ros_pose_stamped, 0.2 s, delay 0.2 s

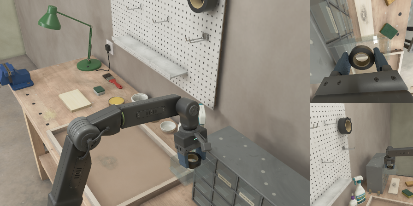R 441 -26 288, 3 -20 -98, -99 -15 0, 61. Camera -19 -739 1046, 35 77 -54, 91 -42 0
pose: {position: {x: 0.4407, y: -0.0255, z: 0.2877}, orientation: {x: 0.755, y: -0.647, z: 0.078, w: 0.067}}
gripper: {position: 0.0609}

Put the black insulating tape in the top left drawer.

pose: {position: {x: 0.4407, y: -0.0256, z: 0.2503}, orientation: {x: 0.756, y: -0.647, z: 0.078, w: 0.066}}
gripper: {position: 0.0543}
